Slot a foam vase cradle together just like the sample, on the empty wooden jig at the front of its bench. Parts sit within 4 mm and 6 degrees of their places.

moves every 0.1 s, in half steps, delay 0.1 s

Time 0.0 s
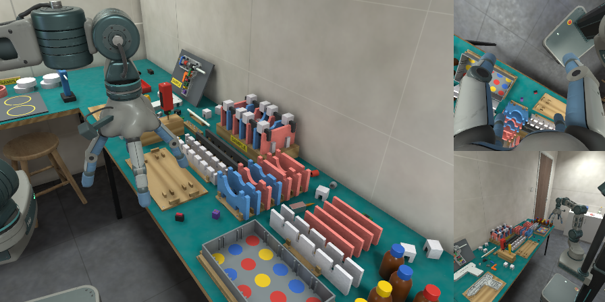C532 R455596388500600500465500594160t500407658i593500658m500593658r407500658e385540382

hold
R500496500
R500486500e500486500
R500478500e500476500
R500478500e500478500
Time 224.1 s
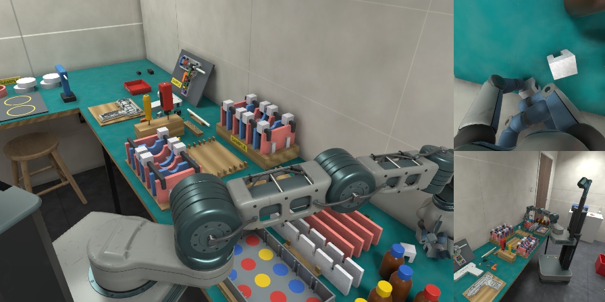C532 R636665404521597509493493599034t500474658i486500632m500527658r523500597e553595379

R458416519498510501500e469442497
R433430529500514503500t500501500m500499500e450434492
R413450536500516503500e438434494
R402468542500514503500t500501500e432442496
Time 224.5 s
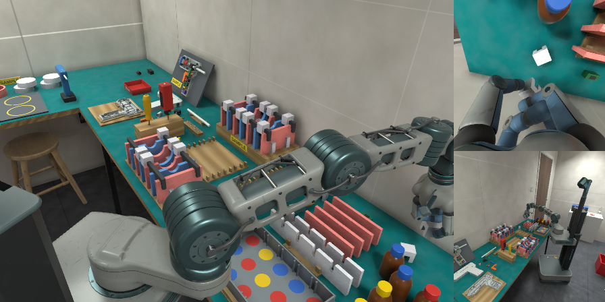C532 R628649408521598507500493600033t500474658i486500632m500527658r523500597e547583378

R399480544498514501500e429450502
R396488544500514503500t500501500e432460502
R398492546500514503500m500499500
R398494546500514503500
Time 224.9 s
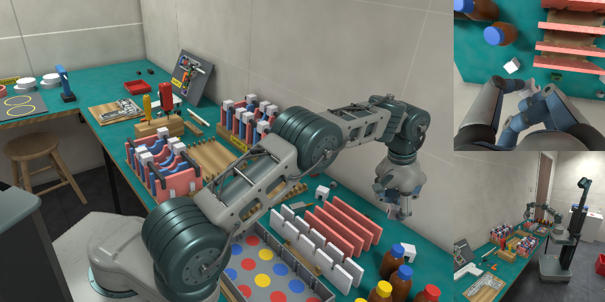C532 R607644417521598504511493599033t500475659i486500632m500527658r523500597e531572377

R398494546500514503500t500501500
R398494546498514501500
R399494544498514501500m500499500e441480513
R398496546500514503500t500501500e445484512
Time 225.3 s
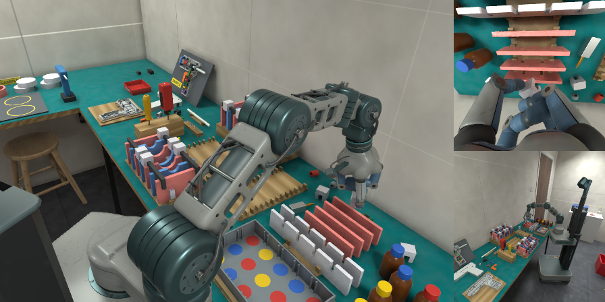C532 R585643426521598502521493597033t500475659i486500632m500527659r523500597e518564379

R398494543500514503500e446488513
R398492546500514500500t500501500
R398494546500514500500t500502500
R398496546498514501500m500499500
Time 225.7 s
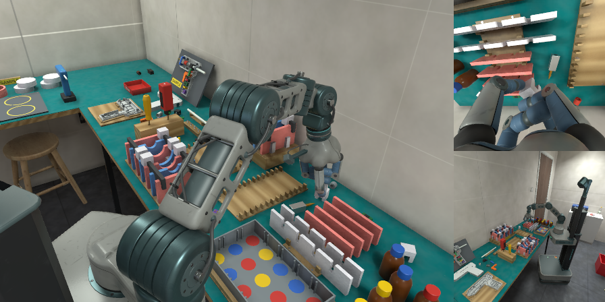C532 R563641436521598500532493595032t500476659i486500632m500527659r523500597e506561382

R399496544498514501500
R399494544498514501500t500503499e457496520
R399494544500514500500t500503499e455504521
R398494546500514500500t500504498
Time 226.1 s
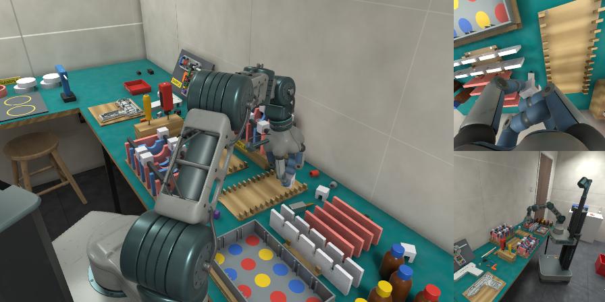C532 R541640445521598497542494591031t500477659i486500632m500527659r523500597e496558387

R398494546498514501500t500504498
R399494544498514501500
R399494544500514500500
R398494543500514500500
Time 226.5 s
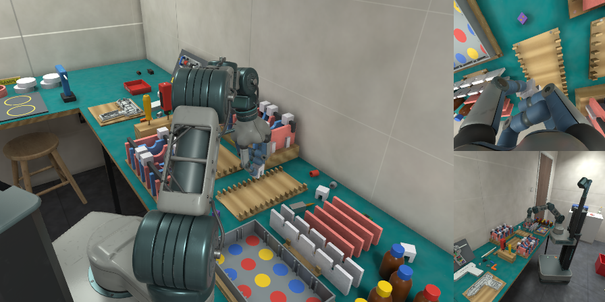C532 R517639456521598494552494585030t500479658i486500632m500528659r523500597e485559395

R399496544500514500500
R400496546500514500500
R398494546500514500500
R398494546500514500500
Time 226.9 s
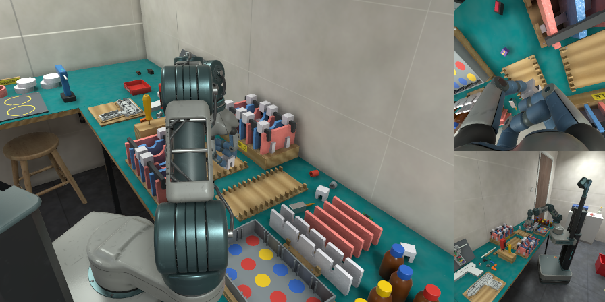C532 R497638464520598493560493580029t500480658i486500632m500528659r523500597e480560402

R401496543499514498500
R418500536499510498500
R439506527500508500500
R467508514
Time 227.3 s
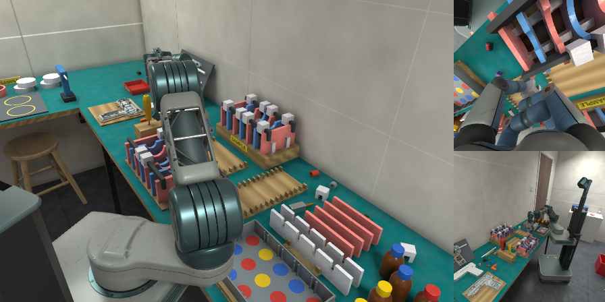C532 R477637473521597490567493574029t500480657i486500632m500528659r523500597e472562413

R488506505
R500502500
R502502499
hold
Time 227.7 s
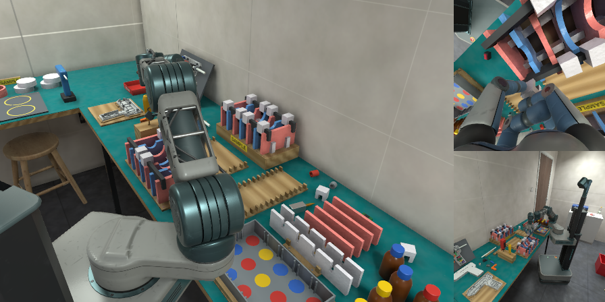C532 R473638475520597490569493572029t500480657i486500632m500528659r523500597e470564416

hold
hold
hold
R499502498502504499500
R496504498503508497500
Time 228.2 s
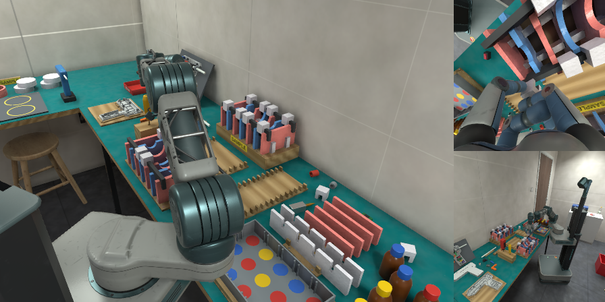C532 R473638475520597490569493572029t500480657i486500632m500528659r523500597e470564416

R495504497505510496500
R495506497505510496500
R497510497505510496500
R497514497
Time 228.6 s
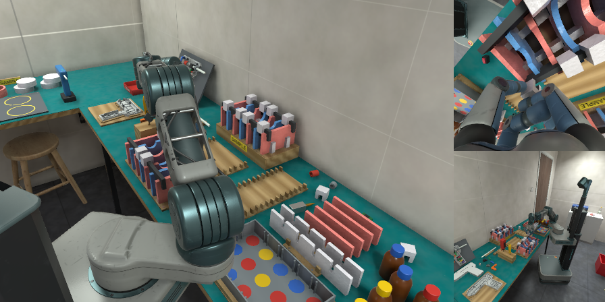C532 R472640474522597492574489567029t500480657i486500632m500528659r523500597e469565415

R499518498
R500522500500502500500
R500524500
R500522500
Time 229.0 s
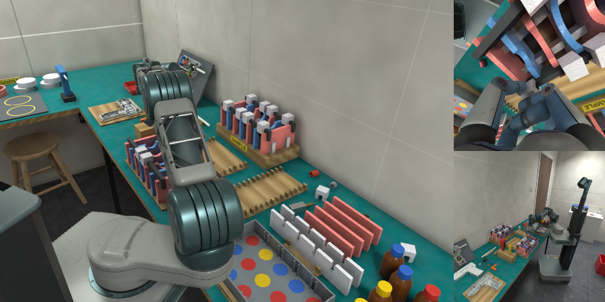C532 R472644474522597492575488565029t500480657i486500632m500528659r523500597e468568414

R500512500
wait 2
Rt500499499m500501500
Rm500501500
Rm500499500
Rt500499500m500499500
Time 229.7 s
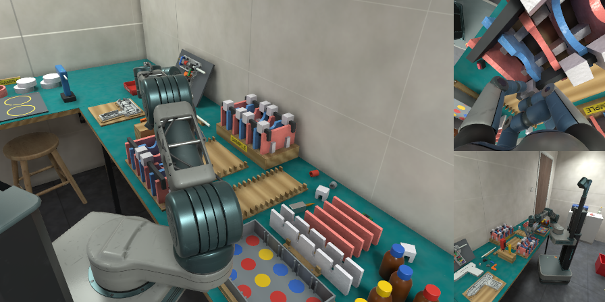C532 R472646474522597492575488565030t500480657i486500632m500529660r523500597e468570414

Rt500499500
hold
Rt500499499m500498499
hold
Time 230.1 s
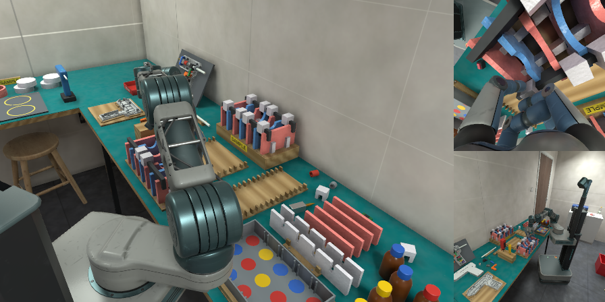C532 R472646474522597492575488565031t500478657i486500632m500529660r523500597e468570414

Rt500498499
Rt500497500
Rt500497501
Rt500496501m500500501
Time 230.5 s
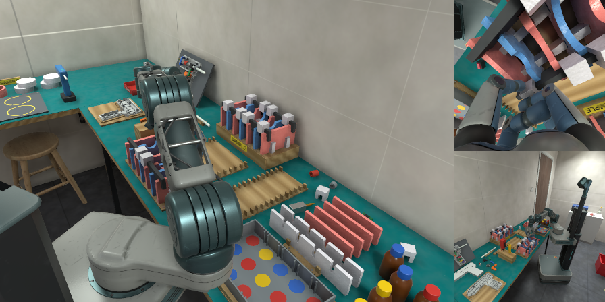C532 R472646474522597492575488565032t500476656i486500632m500527659r523500597e468570414

Rt500495501i497500497r501500501
Rm500501500
Rt500497501
Rm500502499
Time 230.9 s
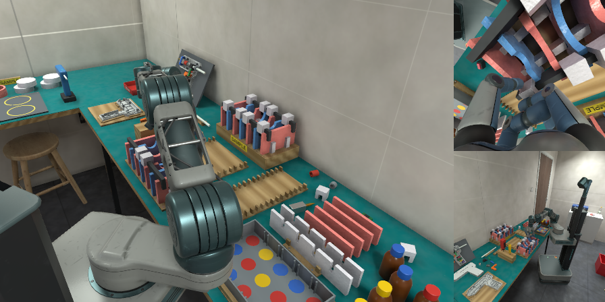C532 R472646474522597492575488565038t500471657i486500632m500528660r523500597e468570414

R500498500m500502499
R500484500m500502499
R500466500
R500460500m500501499
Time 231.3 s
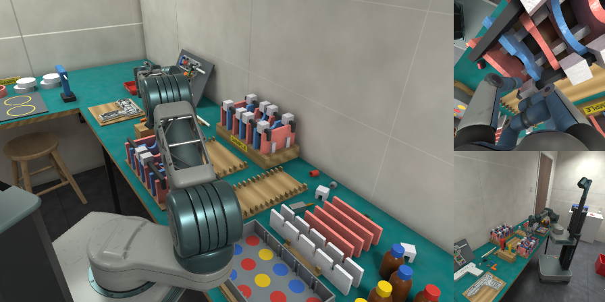C532 R472645474522597492575488565041t500470658i486500631m500529658r523500597e468569414

R500466500
R500480500
hold
hold
